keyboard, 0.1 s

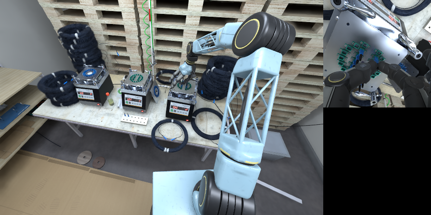R 168 653 817, -14 99 5, -95 -12 -27, 0, tips 0 -11 175, 30 95 176, 0 10 178, -30 95 176. Base. Head -2 50. Camera 989, 0 76 65, 100 0 0

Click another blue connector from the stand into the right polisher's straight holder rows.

> a1
